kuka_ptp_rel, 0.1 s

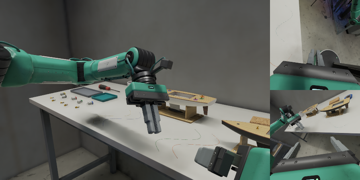R joints 44 21 -21 97 -88 87 -15, 608 -67 974, -2 90 -43, 89 -18 -42, 110. L joints 58 65 -54 120 -80 66 -9, 511 209 919, 14 -63 -77, -85 -47 23, 8. Torso joints 536. Camera 477 -300 1153, -2 97 -25, 100 1 -4

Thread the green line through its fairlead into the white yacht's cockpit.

L: PTP_REL {A1 1.05, A2 0.21, A3 -0.75, A4 0.65, A5 -3.91, A6 3.61, A7 -2.73}
L: GRIP(9.0)
